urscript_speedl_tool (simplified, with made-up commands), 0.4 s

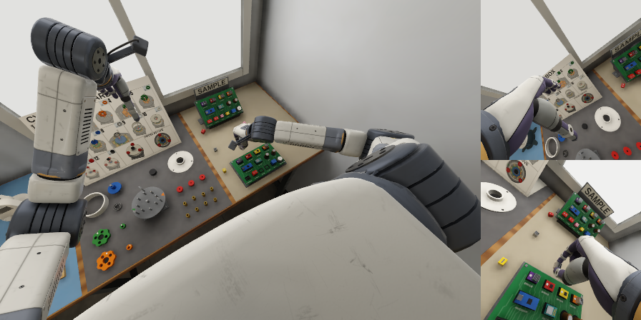R 3 614 440, 0 100 1, -54 0 84, 2, tips 15 36 124, 16 60 125, 6 45 62, -10 43 56, -22 41 51. L -312 352 397, 0 100 0, 53 0 -85, 96, tips 15 12 123, 21 -106 124, 4 -106 125, -13 -107 122, -28 -104 102. Base. Camera 688, 0 86 52, 100 0 0

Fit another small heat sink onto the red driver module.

right: speedl(in_tool([-0.036, -0.068, 0.043, 0.00, 0.00, 0.00]), a=5)
right: rq_move(255)
right: set_thumb([0.000, 0.000, 0.000])
right: set_index([0.000, 0.000, 0.000])
right: set_middle([0.000, 0.000, 0.000])
right: set_ring([0.000, 0.000, 0.000])
right: set_little([0.000, 0.000, 0.000])
left: speedl(in_tool([0.000, 0.000, 0.000, 0.00, 0.00, 0.00]), a=5)
left: rq_move(0)
left: set_thumb([0.000, 0.000, 0.000])
left: set_index([0.000, 0.000, 0.000])
left: set_middle([0.000, 0.000, 0.000])
left: set_ring([0.000, 0.000, 0.000])
left: set_little([0.000, 0.000, 0.000])
set_base([0.000, 0.000, 0.000])
